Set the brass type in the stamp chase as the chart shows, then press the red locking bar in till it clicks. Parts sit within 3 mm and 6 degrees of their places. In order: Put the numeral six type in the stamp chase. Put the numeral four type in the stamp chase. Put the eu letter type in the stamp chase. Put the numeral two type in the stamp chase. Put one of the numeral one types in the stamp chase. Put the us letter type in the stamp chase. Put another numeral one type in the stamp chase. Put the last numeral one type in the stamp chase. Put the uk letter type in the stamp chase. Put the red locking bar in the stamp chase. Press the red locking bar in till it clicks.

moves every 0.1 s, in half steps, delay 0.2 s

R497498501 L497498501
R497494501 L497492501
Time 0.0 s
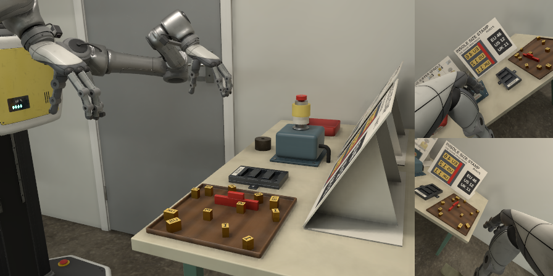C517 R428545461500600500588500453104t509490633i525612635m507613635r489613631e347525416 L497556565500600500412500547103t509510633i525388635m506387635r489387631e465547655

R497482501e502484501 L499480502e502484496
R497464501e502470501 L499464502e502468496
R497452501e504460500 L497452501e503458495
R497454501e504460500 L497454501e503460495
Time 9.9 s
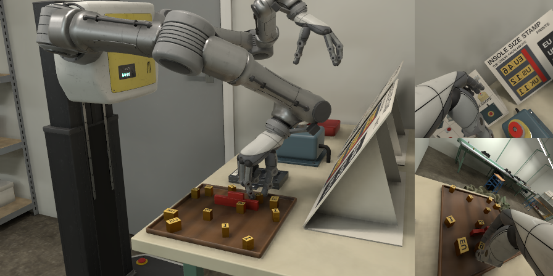C517 R526603476500600500408500461006t516535635i517567636m507547580r489544571e487512452 L580535563500600500412500547103t509510633i525388635m506387635r489387631e548526653

R497490501t501514495i502487495m500500496r500500497
R497478501t501516495i502486495r500500497
R496464498t501515495m500500497r500500497
R496456500t501515495m500500497r500500497
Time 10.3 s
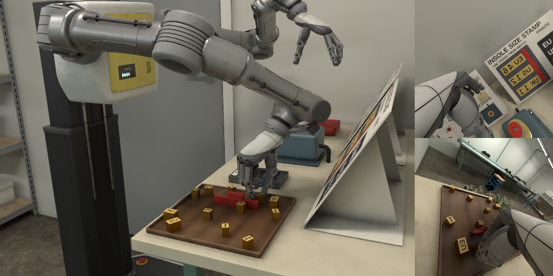C517 R526603476500600500408500461004t516536634i517565635m507547578r489544570e486512452 L580535562500600500412500547103t509510633i525388635m506387635r489387631e548526653

R500456504500492500500t501515495m500500497r500500497
R503462511500480500500t501514496m500500497r500500497
R509474525500458500500t501514496m500500497r500501497
R515486540500436500500t501514496m500500497r500501497
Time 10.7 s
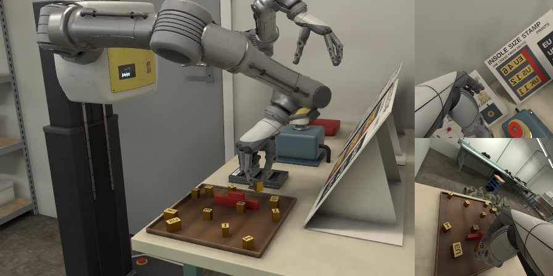C517 R526594476500600500409500458004t516536634i517565635m507547574r489544566e486506450 L580535562500600500412500547103t509510633i525388635m506387635r489387631e548526653

R519494549500420500500t501515495m500500497r500501497
R521496553500412500500t501515495m500500497
R522496555498408499500t501515495m500501497r499501498
R522498555498406499500t501514496
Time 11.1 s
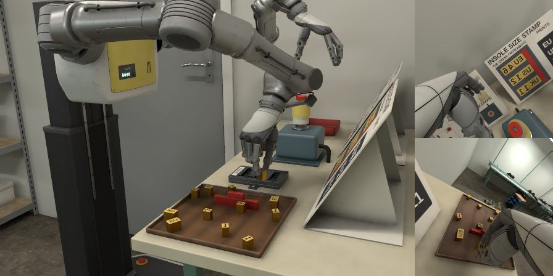C517 R530591484500600500436500423004t516536634i517565635m507547571r489545562e490500457 L580535563500600500412500547103t509510633i525388635m506387635r489387631e548526653

R520498554500406500500t501514496
R520498554500406500500t501514496
R523496554501408498500t501515495e504466518
R522498555501408498500t501515495e500468512
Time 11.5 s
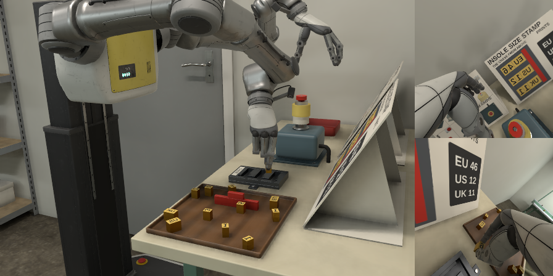C517 R535591496499600500503500400005t516536634i517565635m507548568r489546560e494493465 L580535563500600500412500547103t509510633i525388635m506387635r489387631e548526653

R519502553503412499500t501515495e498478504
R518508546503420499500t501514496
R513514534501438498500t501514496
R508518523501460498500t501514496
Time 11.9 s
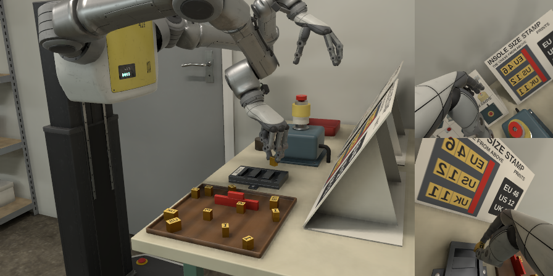C517 R541592510499600499572500430004t516536634i517565635m507548568r488546560e495486468 L580535563500600500412500547103t509510633i525388635m506387635r489387631e548526653

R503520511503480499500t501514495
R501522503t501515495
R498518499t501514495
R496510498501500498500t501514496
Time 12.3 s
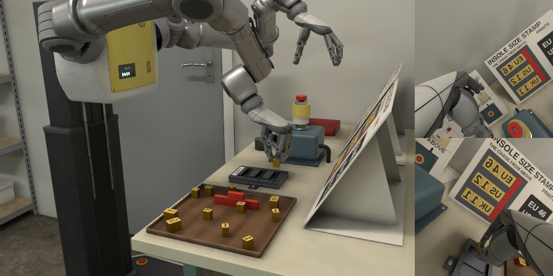C517 R543595514499600499588500452004t516536634i517565635m507548568r488546560e495487468 L580535562500600500412500547103t509510633i525388635m506387635r489387631e548526653

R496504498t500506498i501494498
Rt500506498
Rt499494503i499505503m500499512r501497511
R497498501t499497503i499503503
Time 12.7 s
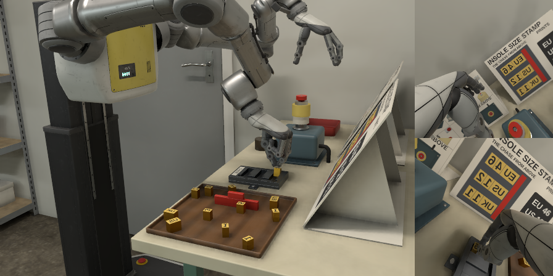C517 R544598514500600499588500452000t518545632i518557633m507548568r488546560e495489468 L580535562500600500412500547103t509510633i525388635m506387635r489387631e548526653

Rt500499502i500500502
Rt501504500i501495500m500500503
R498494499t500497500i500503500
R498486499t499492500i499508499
